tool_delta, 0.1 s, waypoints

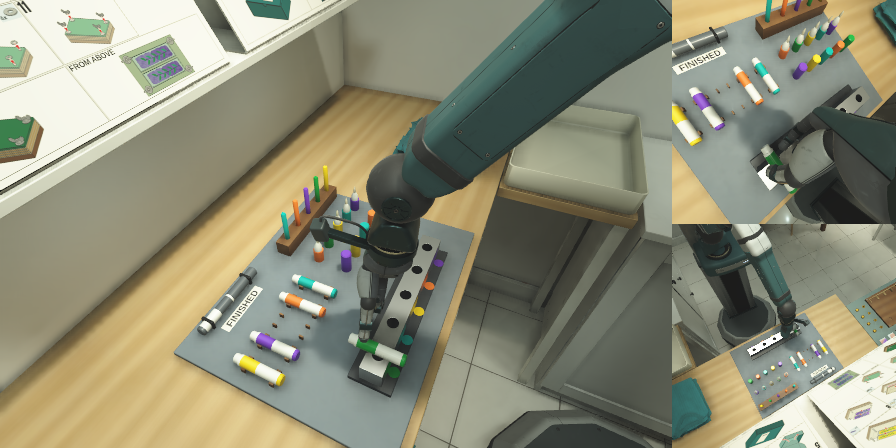R 25 497 311, -19 80 -57, 15 60 79, 16, tips 15 25 124, 16 69 125, 6 43 74. Camera 1383, -3 68 73, 100 4 0

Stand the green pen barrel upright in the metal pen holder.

R502504502499505526501t500499500i500501500m500500500
